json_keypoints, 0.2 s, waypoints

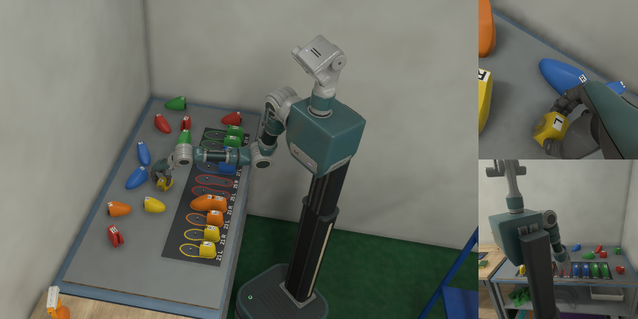R 386 -493 54, 0 0 -100, 49 -87 0, 34, tips 15 20 125, 24 69 126, 6 70 126, -10 40 66, -22 39 59. Base. Camera 1032 780 1519, -47 -56 -68, -80 59 7
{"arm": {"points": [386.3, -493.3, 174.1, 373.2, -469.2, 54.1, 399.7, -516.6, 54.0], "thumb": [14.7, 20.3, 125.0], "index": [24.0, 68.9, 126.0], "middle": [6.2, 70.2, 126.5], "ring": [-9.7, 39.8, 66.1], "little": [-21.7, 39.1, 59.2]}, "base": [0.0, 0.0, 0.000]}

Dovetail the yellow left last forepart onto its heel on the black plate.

{"arm": {"points": [386.1, -493.0, 172.9, 376.7, -475.5, 53.0, 395.9, -509.8, 52.9], "thumb": [15.7, 34.3, 122.0], "index": [23.0, 63.9, 124.0], "middle": [6.2, 64.2, 123.5], "ring": [-9.7, 40.8, 64.1], "little": [-21.4, 39.2, 58.8]}}
